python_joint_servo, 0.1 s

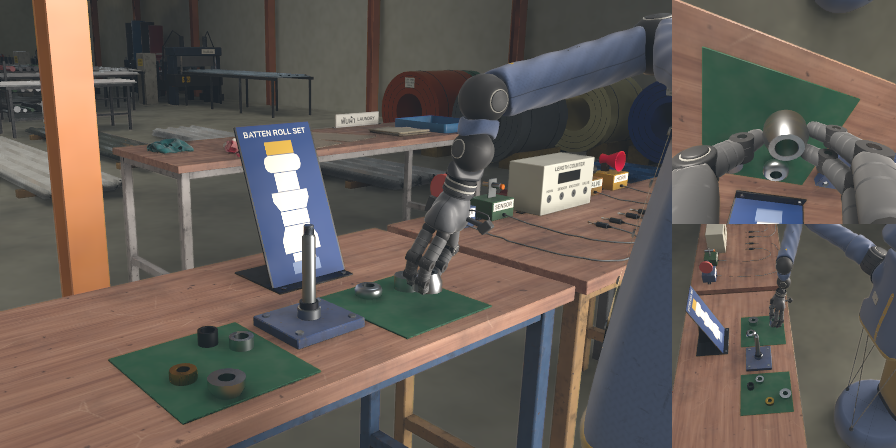R joints 114 63 -120 133 -67 -12 64, 619 -330 74, 28 7 -96, -5 100 5, 46, tips 0 -35 176, 15 37 178, -15 31 177. Torso joints 646. Base. Camera -11 777 508, 59 -76 -25, -79 -61 1
arm.servo_j([1.984, 1.099, -2.100, 2.320, -1.163, -0.207, 1.113])
arm.gripper.move(0.046)
arm.move_thumb(0.000, -0.035, 0.176)
arm.move_index(0.015, 0.037, 0.178)
arm.move_middle(-0.015, 0.031, 0.177)
torso.move(0.646)
base.move(0.000, 0.000, 0.000)

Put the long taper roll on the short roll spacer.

arm.servo_j([2.032, 1.033, -2.070, 2.304, -1.193, -0.139, 1.187])
arm.gripper.move(0.032)
arm.move_thumb(0.000, -0.015, 0.170)
arm.move_index(0.015, 0.018, 0.174)
arm.move_middle(-0.015, 0.019, 0.174)
